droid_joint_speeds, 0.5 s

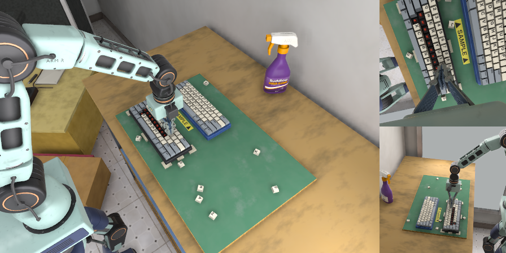R joints 9 19 13 114 5 47 -90, 458 48 1033, 1 13 -99, 100 -1 0, 0. Torso joints 419. Base. Camera 243 -511 1754, 30 56 -77, 83 -55 -8

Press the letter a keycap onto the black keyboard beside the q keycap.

[0.02, -0.13, -0.27, 0.08, -0.18, 0.04, 0.57, 0.78, 0.000, 0.000, 0.000, 0.000]
